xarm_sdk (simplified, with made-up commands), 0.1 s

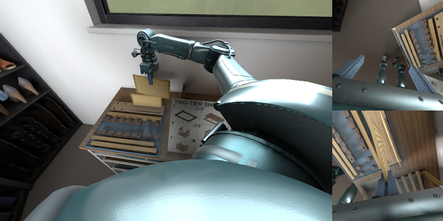R 542 -350 270, 1 0 -100, 52 -86 1, 3. L 526 169 436, 0 0 -100, 0 -100 0, 110. Base. Head -42 47. Camera 89 -53 611, 51 -46 -73, -67 -74 0
right.set_servo_cartesian([542.2, -350.4, 269.6, 179.7, -0.2, 31.0])
right.set_gripper_position(25)
left.set_servo_cartesian([526.4, 169.2, 435.7, 179.9, 0.0, 0.0])
left.set_gripper_position(850)
base.move(0.0, 0.0, 0.0)
head.move(-42.0, 47.0)

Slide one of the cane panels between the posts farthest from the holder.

right.set_servo_cartesian([507.6, -393.3, 295.6, 179.7, -0.2, 23.0])
right.set_gripper_position(0)
left.set_servo_cartesian([526.4, 169.2, 435.9, 180.0, 0.0, 0.0])
base.move(0.2, 0.2, 0.0)
